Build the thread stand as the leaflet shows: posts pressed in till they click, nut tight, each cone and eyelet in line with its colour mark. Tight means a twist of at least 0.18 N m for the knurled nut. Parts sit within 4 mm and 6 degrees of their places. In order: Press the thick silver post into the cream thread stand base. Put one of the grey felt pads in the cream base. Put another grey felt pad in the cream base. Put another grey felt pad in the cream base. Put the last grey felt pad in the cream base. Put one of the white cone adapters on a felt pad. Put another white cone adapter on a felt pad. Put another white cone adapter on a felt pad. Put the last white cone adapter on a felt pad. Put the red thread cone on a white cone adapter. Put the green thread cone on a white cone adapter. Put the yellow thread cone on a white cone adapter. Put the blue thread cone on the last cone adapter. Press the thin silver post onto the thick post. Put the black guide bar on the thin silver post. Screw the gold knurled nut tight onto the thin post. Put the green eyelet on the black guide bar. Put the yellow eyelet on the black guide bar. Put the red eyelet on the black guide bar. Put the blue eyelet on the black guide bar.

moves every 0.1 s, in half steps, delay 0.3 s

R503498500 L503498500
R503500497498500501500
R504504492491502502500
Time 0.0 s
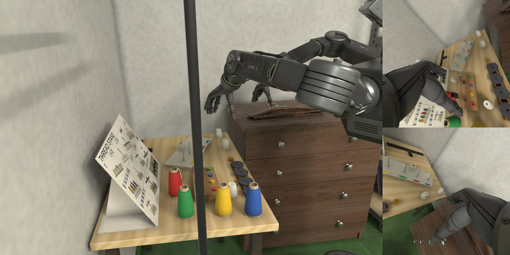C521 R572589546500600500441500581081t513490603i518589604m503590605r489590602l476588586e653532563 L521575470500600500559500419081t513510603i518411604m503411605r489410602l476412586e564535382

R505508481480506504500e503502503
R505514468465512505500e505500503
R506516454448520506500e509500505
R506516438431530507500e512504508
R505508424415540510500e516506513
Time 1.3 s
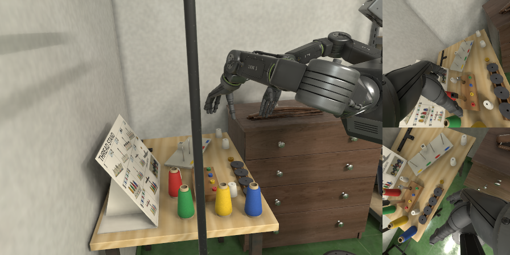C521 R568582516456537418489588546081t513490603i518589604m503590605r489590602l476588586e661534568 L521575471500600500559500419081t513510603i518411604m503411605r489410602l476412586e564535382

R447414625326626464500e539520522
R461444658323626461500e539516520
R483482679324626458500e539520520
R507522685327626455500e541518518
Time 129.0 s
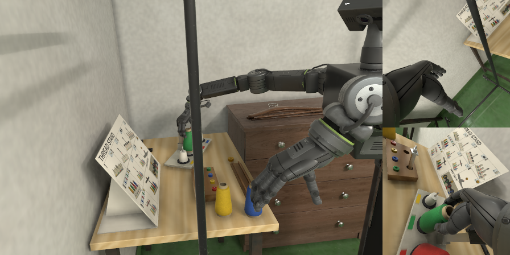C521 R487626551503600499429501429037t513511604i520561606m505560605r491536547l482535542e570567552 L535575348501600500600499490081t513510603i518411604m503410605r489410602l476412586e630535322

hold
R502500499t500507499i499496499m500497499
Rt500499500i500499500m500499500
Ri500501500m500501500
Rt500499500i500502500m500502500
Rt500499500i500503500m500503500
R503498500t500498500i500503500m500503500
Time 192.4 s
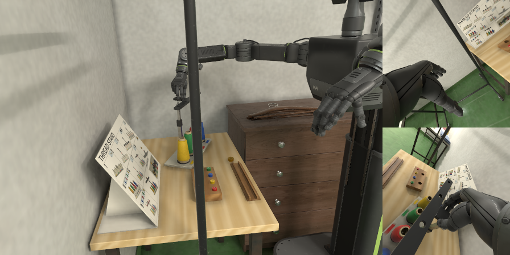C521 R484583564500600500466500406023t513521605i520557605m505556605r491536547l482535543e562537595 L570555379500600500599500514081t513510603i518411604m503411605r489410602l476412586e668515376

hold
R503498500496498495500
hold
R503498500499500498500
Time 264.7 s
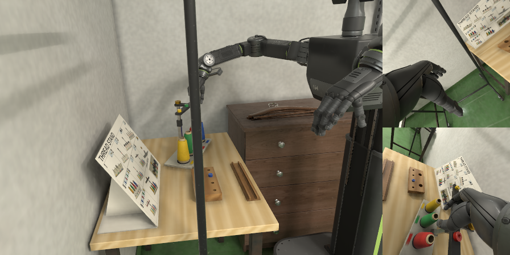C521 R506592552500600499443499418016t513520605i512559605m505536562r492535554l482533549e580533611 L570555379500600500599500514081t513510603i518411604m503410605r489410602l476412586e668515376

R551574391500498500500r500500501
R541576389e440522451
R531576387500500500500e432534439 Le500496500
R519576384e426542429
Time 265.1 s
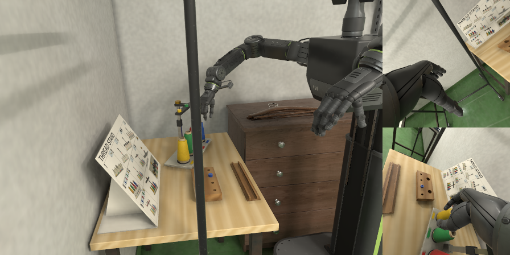C521 R514604536500600499443499418016t513520605i512559605m505536562r492534555l482533550e574534606 L570555379500600500599500514081t513510603i518411604m503410605r489410602l476412586e668516376

R506576384
R492578385
R480576387
R472574396
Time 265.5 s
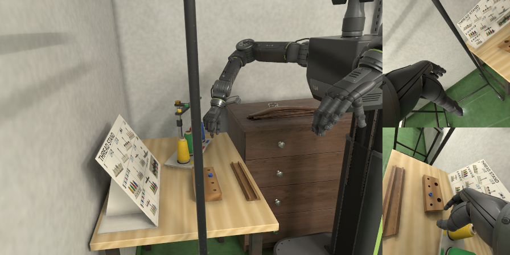C521 R517619514500600500443500418016t513520605i512559605m505536562r492534556l482533550e562540595 L570555379500600500599500514081t513510603i518411604m503410605r489410602l476412586e668516376

R467570406
R468562426501500502500
R471552446
R479536468
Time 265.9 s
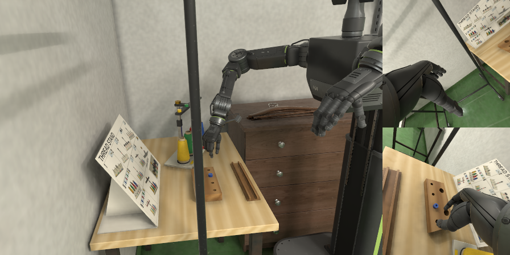C521 R514630498501600500443500418016t513520605i512559605m505536562r492534556l482533550e552550578 L570555379500600500599500514081t513510603i518411604m503410605r489410602l476412586e668516376

R486524483
R492512494
hold
hold
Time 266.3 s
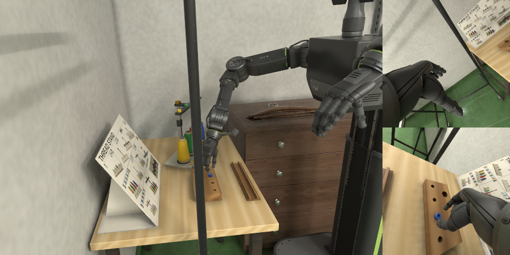C521 R510638490501600500443501418016t513520605i512559605m505536562r492534556l482533550e549555568 L570555379500600500599500514081t513510603i518411604m503410605r489410602l476412586e668516376

hold
hold
hold
hold
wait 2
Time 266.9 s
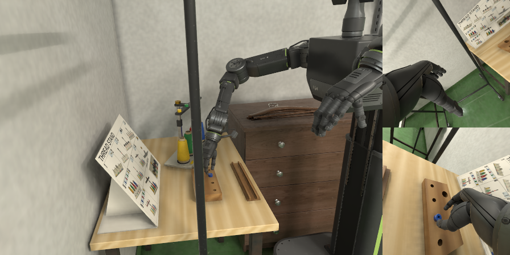C521 R509639490500600500443500418016t513520605i512559605m505536562r492534556l482533550e549556567 L570555379500600500599500514081t513510603i518411604m503410605r489410602l476412586e668516376

R501498504
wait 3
R503510503
R504520502e501506492
R504526502
R503524500
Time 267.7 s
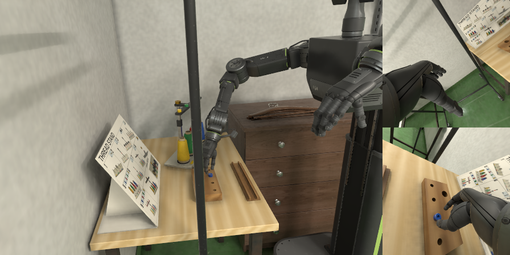C521 R509639490500600500443500418016t513520605i512559605m505536562r492534556l482533550e549556567 L570555379500600500599500514081t513510603i518411604m503411605r489410602l476412586e668516376

R501516502
hold
hold
hold
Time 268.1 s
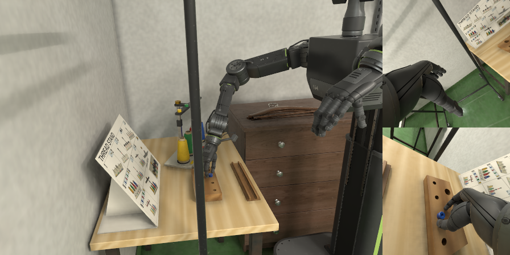C521 R509643490500600500443501418016t513520605i512559605m505536562r492534556l482533550e549558566 L570555379500600500599499514081t513510603i518411604m503410605r489410602l476412586e668515376

Rt500505500i500495500
hold
Rt499505500i500494500
R503502503t500505500i501494500
Rt500503500i501493500
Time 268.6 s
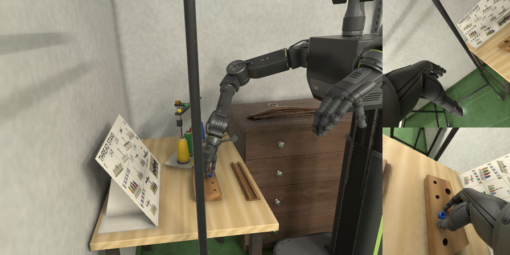C521 R509643490500600500443500418011t513523605i512557606m505536562r492534556l482533550e550558566 L570555379500600500599500514081t513510603i518411604m503411605r489410602l476412586e668515376

Rt500499500i501493500
Ri501492499
R503502503t500503499i501495499
R503496503t501510498i501492498m500500499r500500499l500500499
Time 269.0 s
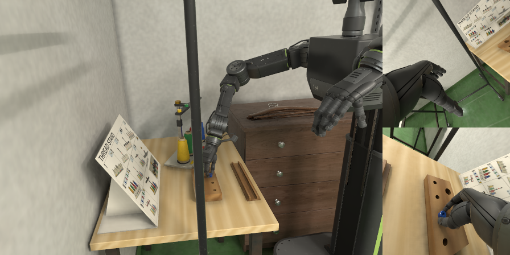C521 R509643490500600500443500418008t513525605i513553606m505536562r492534556l482533550e550558566 L570555379500600500599500514081t513510603i518411604m503411605r489410602l476412586e668515376

R503486503i501493498m500500497r500500497l500500498
R503466503
R501442502i501492497m500500497l501500498
R501418502m500500497r500500498l501500498
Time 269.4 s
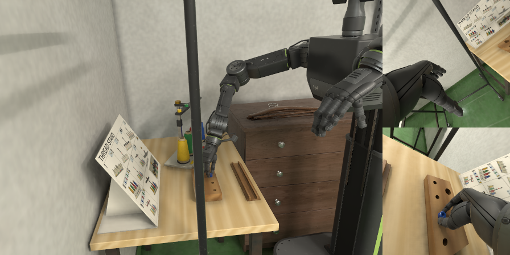C521 R509643490500600500443500418006t513525605i513551606m505536561r492534554l482533549e550558566 L570555379500600500599499514081t513510603i518411604m503410605r489410602l476412586e668515376

R503398500r500500498
R503382503500498500500e498426523
R503372503m500501498r500501498l500501499e501416523 Le500494500
R502368509500496500500e506416526 Le497498500
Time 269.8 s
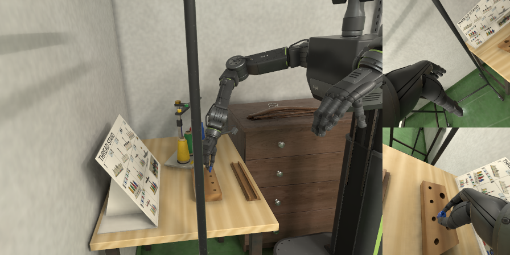C521 R509630490500600500443500418006t513525605i513551606m505536558r492534552l483533547e549551570 L570555379500600500599500514081t513510603i518411604m503410605r489410602l476412586e668515376

R501368514e511424530
R501374530e519432539
R500386547499498498500
R500404572499496498500
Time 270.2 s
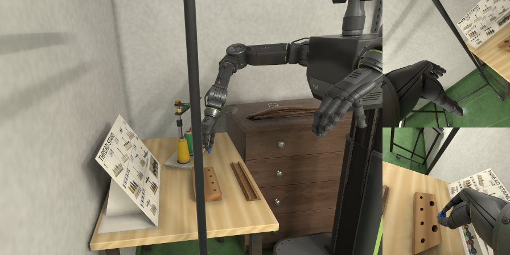C521 R509609491499600500444500417006t513525605i513551606m505538556r492535550l482534546e550537575 L570555379500600500599500514081t513510603i518411604m503411605r489410602l476412586e668515376

R501422592
R500442611
R502460622502498499500e560498583
R501474631502496499500e564506582
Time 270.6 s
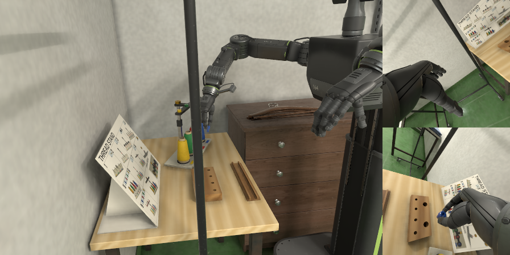C521 R509591502499600500445499416006t513525605i513551606m505538556r492535550l482534545e556529585 L570555379500600500599500514081t513510603i518411604m503410605r489410602l476412586e668515376

R503482634e569510578 Le497504497
R503484637e572514573
R503486637e570520564
R502486638500498500500e570520557
